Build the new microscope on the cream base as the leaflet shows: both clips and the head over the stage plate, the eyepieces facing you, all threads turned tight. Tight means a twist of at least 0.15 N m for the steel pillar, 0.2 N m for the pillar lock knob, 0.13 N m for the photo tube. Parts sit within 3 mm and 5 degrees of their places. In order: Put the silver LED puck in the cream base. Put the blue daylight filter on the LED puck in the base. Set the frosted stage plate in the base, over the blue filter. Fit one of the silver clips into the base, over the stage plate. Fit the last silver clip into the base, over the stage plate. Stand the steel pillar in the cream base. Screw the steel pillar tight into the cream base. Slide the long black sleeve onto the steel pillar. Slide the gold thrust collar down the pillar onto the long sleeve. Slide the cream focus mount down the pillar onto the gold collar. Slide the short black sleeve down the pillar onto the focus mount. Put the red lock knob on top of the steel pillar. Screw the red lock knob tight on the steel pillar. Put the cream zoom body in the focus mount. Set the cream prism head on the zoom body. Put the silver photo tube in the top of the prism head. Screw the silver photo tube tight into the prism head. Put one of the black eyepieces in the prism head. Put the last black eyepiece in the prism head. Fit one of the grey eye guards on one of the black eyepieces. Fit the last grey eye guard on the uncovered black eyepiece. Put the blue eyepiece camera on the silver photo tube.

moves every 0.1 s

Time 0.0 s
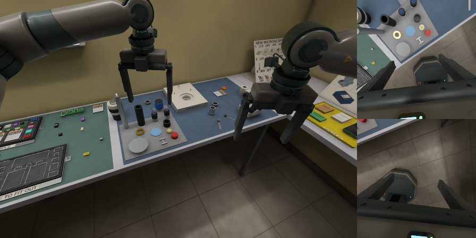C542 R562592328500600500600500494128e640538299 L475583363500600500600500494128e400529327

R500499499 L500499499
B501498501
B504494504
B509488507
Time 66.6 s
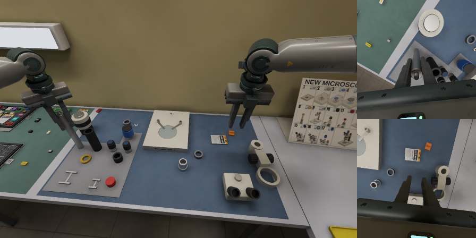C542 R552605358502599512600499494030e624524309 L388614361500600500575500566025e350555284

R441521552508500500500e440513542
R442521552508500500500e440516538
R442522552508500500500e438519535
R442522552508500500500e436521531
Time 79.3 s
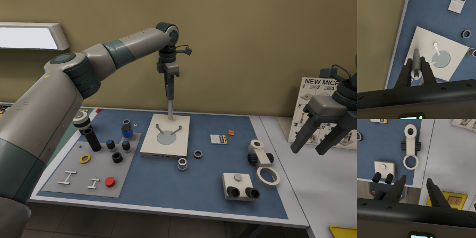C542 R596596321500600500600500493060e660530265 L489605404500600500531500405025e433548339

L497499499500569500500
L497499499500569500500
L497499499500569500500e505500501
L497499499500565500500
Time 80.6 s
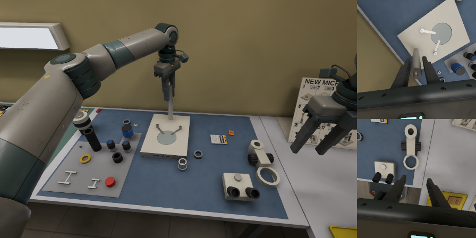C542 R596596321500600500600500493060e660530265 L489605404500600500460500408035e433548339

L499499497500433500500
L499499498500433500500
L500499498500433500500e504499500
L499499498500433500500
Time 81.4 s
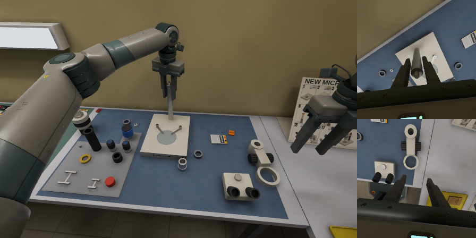C542 R596596321500600500600500493060e660530265 L489605403500600500594500465035e433548340

L499499499500433500500
L499499499500433500500
L499499499500433499500e504501501
L500500499500433499500
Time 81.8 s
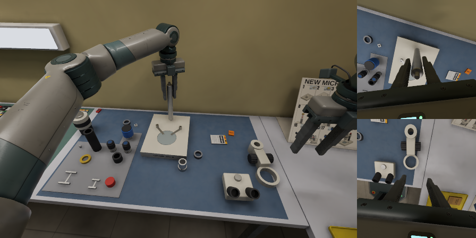C542 R596596321500600500600500493060e660530265 L489606404500600500590501544035e433548340

L499499499500433500500
L499499499500433500500e504499500
L499499499500433500500
L499499500501433500500
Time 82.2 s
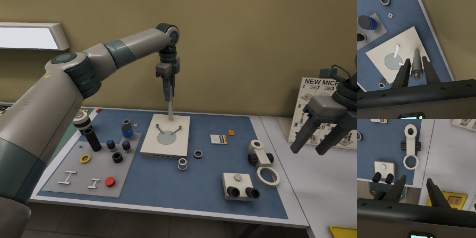C542 R596596321500600500600500493060e660530265 L489605404500600499530501596035e433547340

L499499499500433500500
L499499499500437500500e504499500
L499499499500456500500
L499499499501481500483
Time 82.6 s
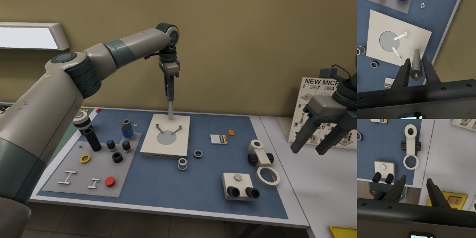C542 R596596321500600500600500493060e660530265 L489605404500600499458501591035e434547339

L499498499501515500500
L499499499500543500500
L499499499500560500500
L499499499500566499500e504501501
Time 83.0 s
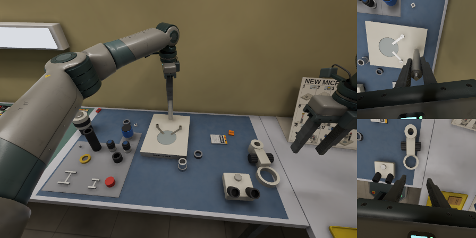C542 R596596321500600500600500493060e660530265 L489605404500600500492500600024e434548340

L499499499500567500500
L499499498500567500490
L499499498500567500500
L499499498500567500500e504501501
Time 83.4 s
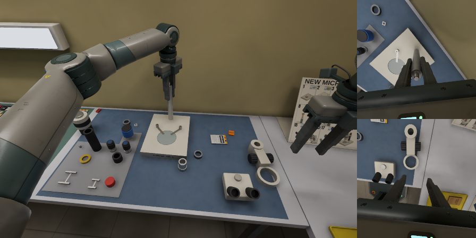C542 R596596321500600500600500493060e660530265 L489606404500600500567500574024e433548339

L499499498500567500500
L498499498499567500500
L498499498499567500500e505499500
L498499498500567500500
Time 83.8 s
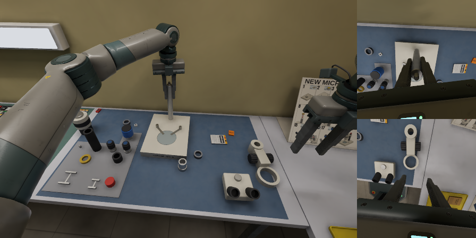C542 R596596321500600500600500493060e660530265 L489606404500600500600500503024e433548339

L498499498500567500500
L498499498500567500500
L498499498500567500500e504500501
L498499498500567500500
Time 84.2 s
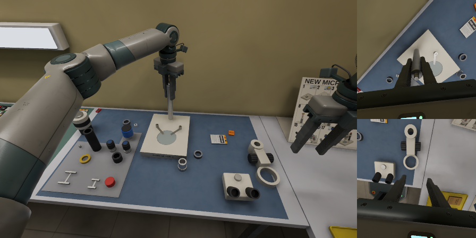C542 R596596321500600500600500493060e660530265 L489606404500600500570500429024e433548339

L498499498500567500500
L498499498500567501500
L498499498500567501500e506500501
L498499499500567500500
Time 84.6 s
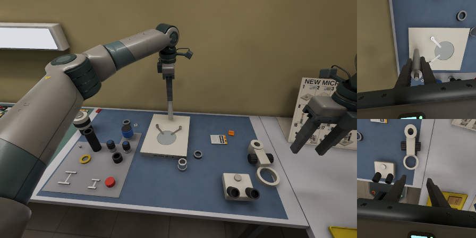C542 R596596321500600500600500493060e660530265 L489606404500600500497500400024e433548339

L497499499500566500500
L497499499500563500500
L497499499500544500500
L498499499500523500500
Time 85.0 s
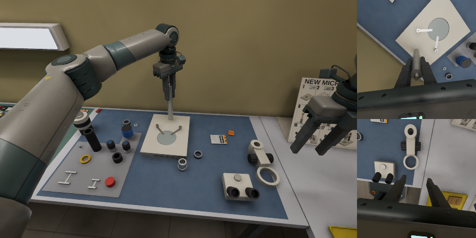C542 R596596321500600500600500493060e660530265 L489606404500600500430500428024e433549340

hold
hold
hold
L498499499500477500510e502497499
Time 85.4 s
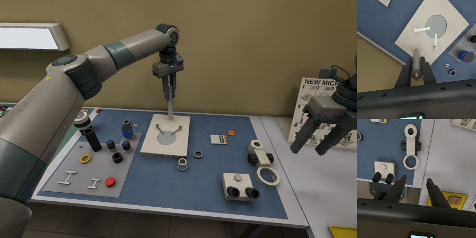C542 R596596321500600500600500493060e660530265 L489606404500600500426500433024e433549340

L498499499500454500500
L498499499500438500500
L499499498500434500500
L499499498500433500500e504500501
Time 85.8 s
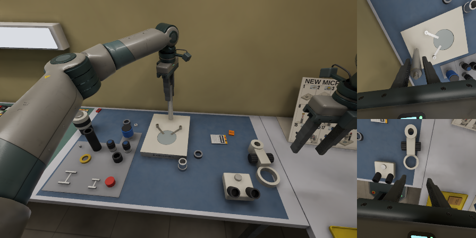C542 R596596321500600500600500493060e660530265 L489605404500600500479500402034e433548340

L499499498500433500500
L499499499500433500500
L499499498500433500500e505500501
L499499499500433500500
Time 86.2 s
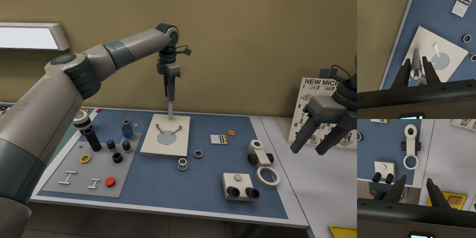C542 R596596321500600500600500493060e660530265 L489606404500600500557500418034e433548340

L499499499500433500500
L499499499500433500500e506500501
L499499498500433500500
L499499499500433500500
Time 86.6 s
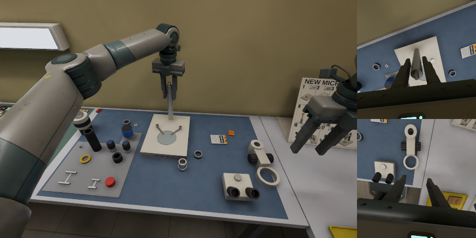C542 R596596321500600500600500493060e660530265 L489606404499600500599501485034e434548340

L500499499500433499500e503501500
L499499499500433499500
L499499499500433500500
L499499498500434500500e503501500
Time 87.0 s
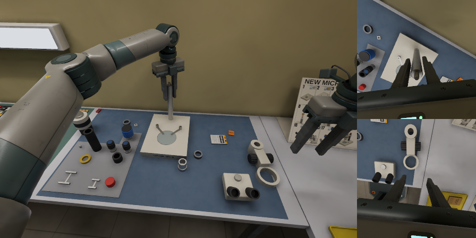C542 R596596321500600500600500493060e660530265 L489606404500600500579500562034e433548340

L499499499500434500500
L499499499500433500500
L499499499500433500500e504499500
L499500499500433500500
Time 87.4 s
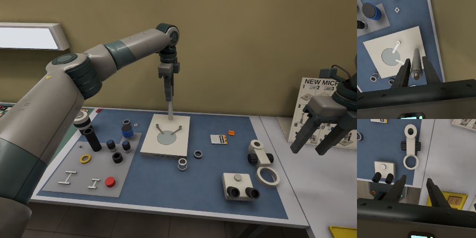C542 R596596321500600500600500493060e660530265 L489606404500600499510501600034e434548340

L499499499501437500500
L499498499501456500500
L499499499500481500483
L499499499500515500500
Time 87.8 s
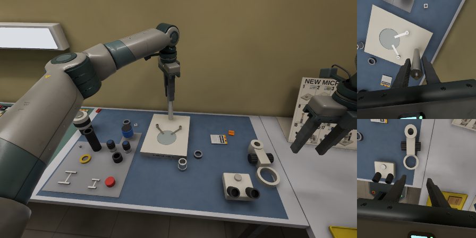C542 R596596321500600500600500493060e660530265 L489606404500600500454500589024e434548340

L499500499500543500500e502500499
L499500499500560500500
L499500499500566500492
L499500498500567500500
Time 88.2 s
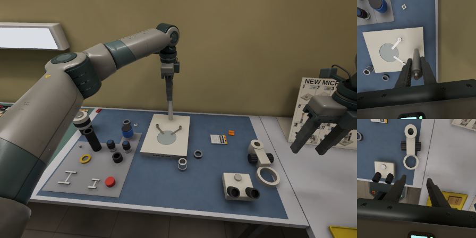C542 R596596321500600500600500493060e660530265 L489606404500600500512500599024e434548340

L499500498500567500500e502501500
L499500498500567500500
L499500498500567500500
L499500498500567500500
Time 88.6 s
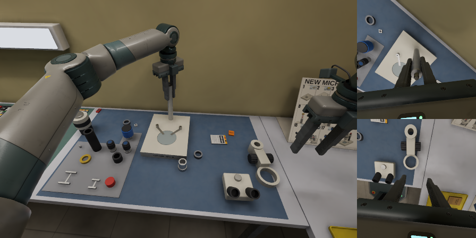C542 R596596321500600500600500493060e660530265 L489606404500600500581500559024e433548340

L499500498500567500500e504500501
L499500498500567500500
L498500498500567500500
L498500498500567500500
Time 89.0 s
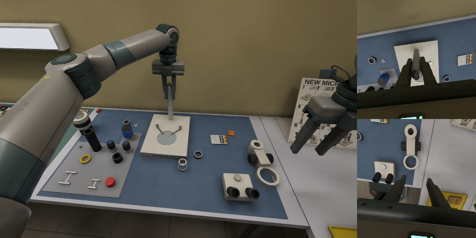C542 R596596321500600500600500493060e660530265 L489606404500600500598500482024e433548340

L498500498500567500500e504500501
L498500498500567500500
L498500498500567500500
L498500498500567500500
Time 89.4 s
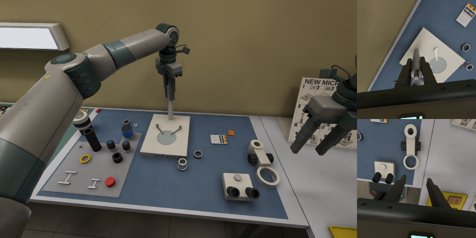C542 R596596321500600500600500493060e660530265 L489606404500600500555500416024e433548340

L498500499500566500500e504499500
L498500499500566500500
L498500499500567500500
L498500499500567500500
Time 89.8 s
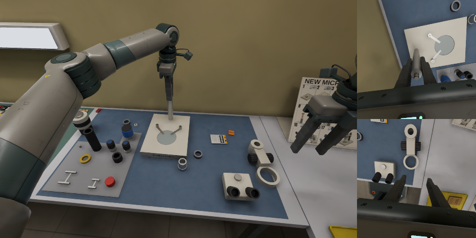C542 R596596321500600500600500493060e660530265 L489606404500600500477500403024e433548340

L498500499500563500500
L498500499500544500500
L498499499500523500500
hold
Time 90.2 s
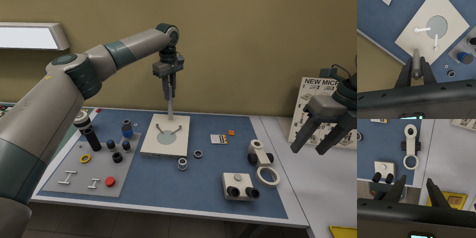C542 R596596321500600500600500493060e660530265 L489606404500600500427500432024e433549340

hold
hold
L498499499500477500510e503498500
L499499499500455500500
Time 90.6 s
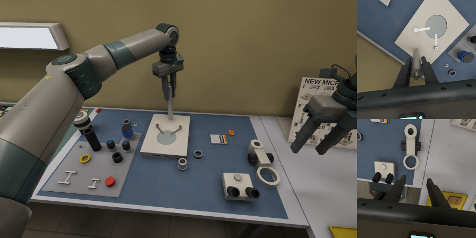C542 R596596321500600500600500493060e660530265 L489606404500600500430500429034e433548340

L500499499500438500500
L500499498500434500500e505500501
L499499499500433500500
L499499499500433500500
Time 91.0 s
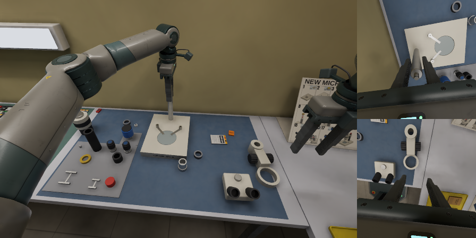C542 R596596321500600500600500493060e660530265 L489606404500600500499500400034e433548340

L499499499500433500500e504500500
L499500499500433500500
L499499499500433500500
L499499498500433500500e505499501
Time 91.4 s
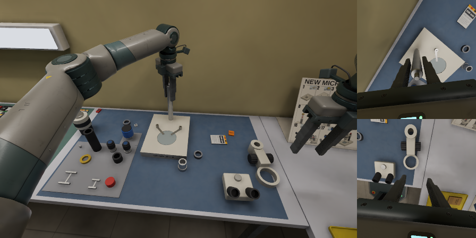C542 R596596321500600500600500493060e660530265 L489606404500600500572500431034e434548340

L499499499500433500500
L499499499500433500500
L499499499500433500500
L499499498500433500500e505500501
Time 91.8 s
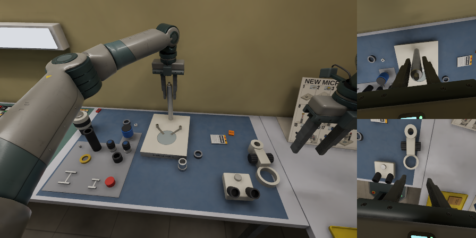C542 R596596321500600500600500493060e660530265 L489606404500600500600500505034e434548340

L499499499500433500500
L499499499500433500500
L499499499500433499500
L499499498500434500500e501500499
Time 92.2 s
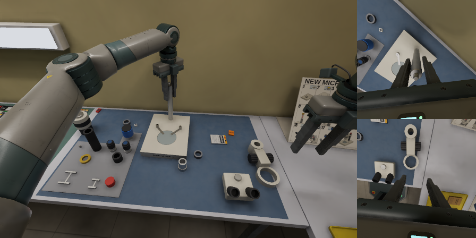C542 R596596321500600500600500493060e660530265 L489606404500600499565501576034e434548340

L498499498500434500500
L498499499500433500500
L499499499501433500500
L499499499501437500500e502500500
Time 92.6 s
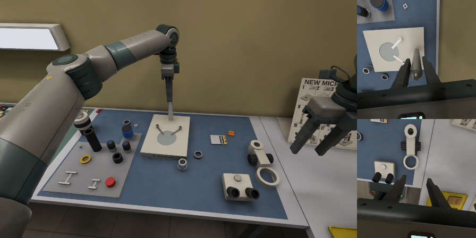C542 R596597321500600500600500493060e660530265 L489607404500600499489501599034e434549340

L499499499500456500500
L498499499500481500483
L499499498500515500500
L499499499500543500500
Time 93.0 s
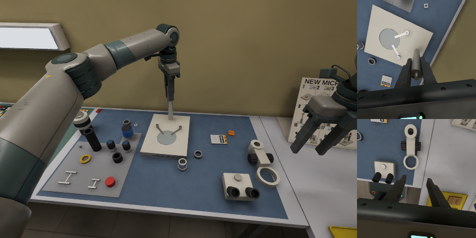C542 R596596321500600500600500493060e660530265 L489606404500600500459500591024e434548340

L499499499500560500500e504499500
L499499499500566500500
L499499499500567500490
L499499499500567500500
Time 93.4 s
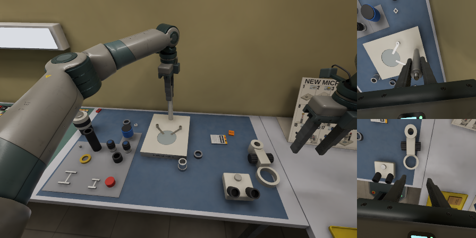C542 R596596321500600500600500493060e660530265 L489606404500600500532500595024e434548340

L499499499500567500500
L499499499500567500500e505500501
L499499499500567500500
L499499499500567500500
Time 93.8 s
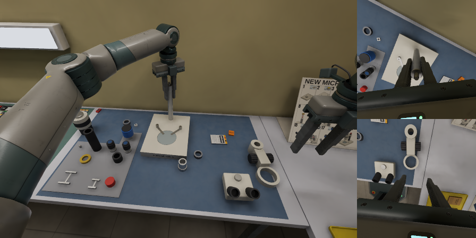C542 R596596321500600500600500493060e660530265 L489606404500600500591500542024e434548340

L498499498500567500500
L498499498500567500500e503499501
L498499498500567500500
L498499499500566500500
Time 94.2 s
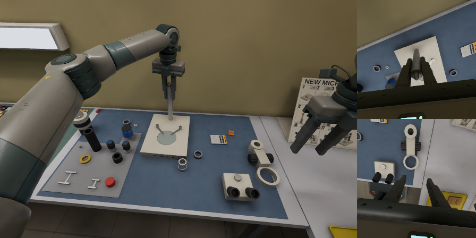C542 R596596321500600500600500493060e660530265 L489607404500600500593500462024e433548339

L498499499500566500500
L498499499500567500500e504499500
L498499499500567500500
L498499499500567500500
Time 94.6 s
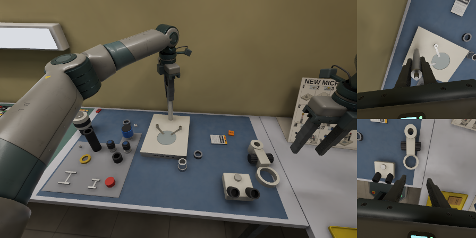C542 R596596321500600500600500493060e660530265 L489606404500600500537500407024e433548340

L498499499500567500500
L498499499500567500500
L498499499500567500500e504499500
L498499499500563500500
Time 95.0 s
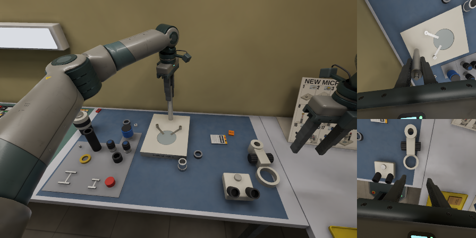C542 R596596321500600500600500493060e660530265 L489606404500600500458500409024e433549340

L498499499500544500500
L498499499500523500500
hold
hold
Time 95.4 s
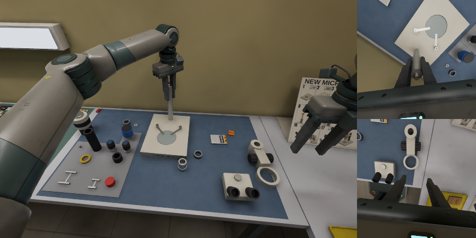C542 R596596321500600500600500493060e660530265 L489606404500600500426500433024e433548340

hold
L498499499500477500510
L498499499500454500500
L498499499500437500500e503499500
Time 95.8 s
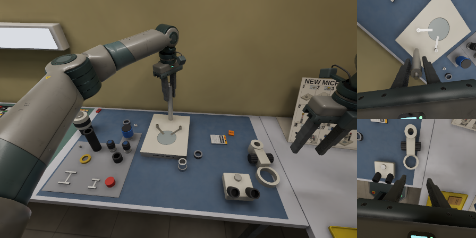C542 R596596321500600500600500493060e660530265 L489606404500600500443500418034e433549340

L500499499500433500500
L500498499500433500500
L500499498500433500500
L499499498500433500500e505499501
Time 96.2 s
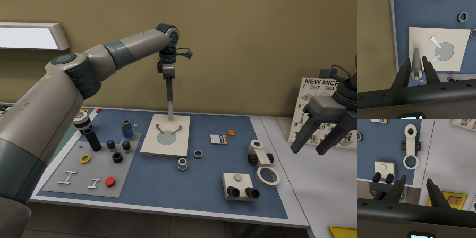C542 R596596321500600500600500493060e660530265 L489606404500600500520500402034e433548340

L498500499500433500500
L498499499500433500500
L499499499500433500500
L499499499500433500500
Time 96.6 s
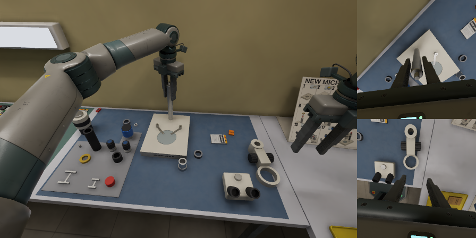C542 R596595321500600500600500493060e660530265 L489606404500600500585500447034e433548340

L499499499500433500500e504500500
L499499499500434500500
L499499499500434500500
L499499498500433499500e503499501
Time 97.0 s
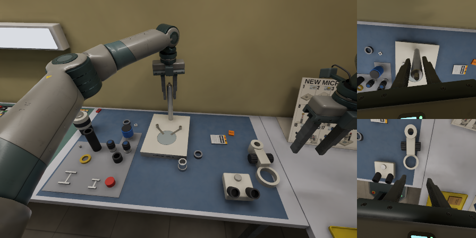C542 R596596321500600500600500493060e660530265 L489606404500600500597501525034e434548340

L499499498500433500500
L499499499500433500500
L499499499500433500500
L499499499501433500500
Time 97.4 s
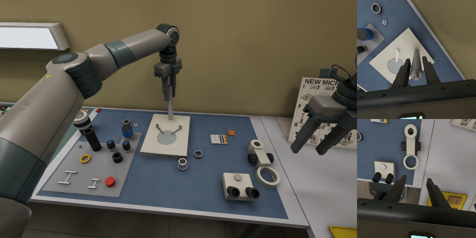C542 R596596321500600500600500493060e660530265 L489606404500600499548501588034e434548340

L499499498501433500500e501500500
L499499498500433500500
L499499499500437499500
L499499499500456499500
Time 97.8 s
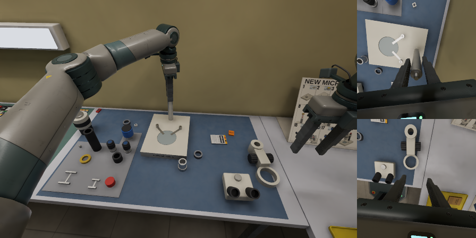C542 R596596321500600500600500493060e660530265 L489606404500600500470500595034e434548340

L499499499500481500483
L499499499500515500500
L499499499500543500500e503499499
L499499499500560500500
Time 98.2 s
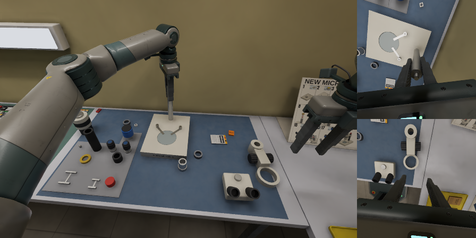C542 R596596321500600500600500493060e660530265 L489606404500600500473500596025e434549340

L499499499500566500500
L499499499500567500500
L499499499500567500490e502500499
L499499499500567500500
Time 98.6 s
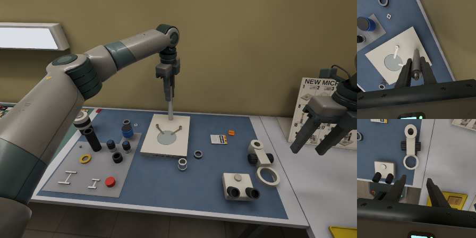C542 R596596321500600500600500493060e660530265 L489606404500600500550500586025e434549340

L499499499500567500500
L499499499500567500500
L499499499500567500500e504499500
L499499498500567500500
